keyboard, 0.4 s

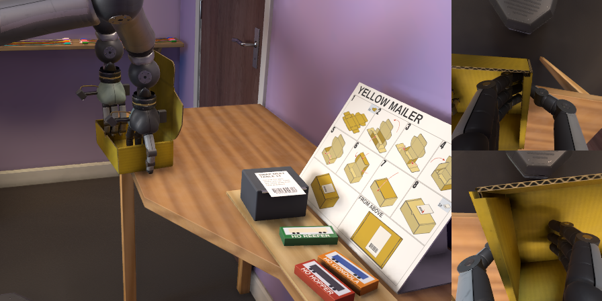R -188 547 1241, -1 100 3, -43 -3 90, 72, tips 0 -47 145, 23 45 147, 0 43 146, -23 48 147. L -305 528 1404, -1 100 3, -45 -3 89, 5, tips 0 9 141, 23 -14 147, 0 -14 146, -23 -14 146. Base. Camera 1386, 2 38 92, 100 -5 0

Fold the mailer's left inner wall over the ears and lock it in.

R> x1 middle 0 2 1 ring 0 -1 0 L> r1 x5 thumb 0 8 3 index 0 -3 1 middle 0 -4 1 ring 0 -4 2
